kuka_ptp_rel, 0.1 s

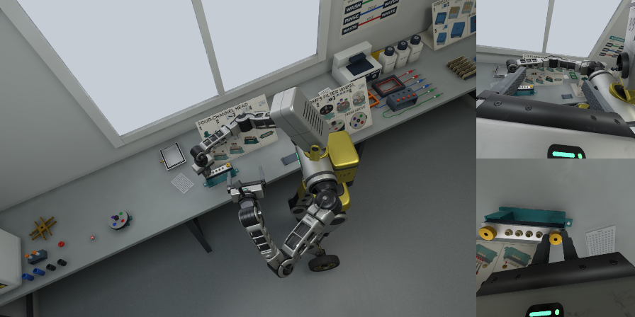R joints 69 27 -69 60 -111 90 -93, 568 -217 103, 0 0 -100, 85 53 0, 23. L joints 71 38 -15 109 -56 82 -11, 345 98 559, -5 -97 -25, -100 5 3, 110. Torso joints 456. Base. Camera 307 735 1629, 4 -55 -83, -98 15 -15

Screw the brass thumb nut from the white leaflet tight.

R: PTP_REL {A1 -0.36, A2 -0.11, A3 0.76, A4 0.03, A5 -0.58, A6 0.31, A7 11.33}
R: GRIP(0.0)
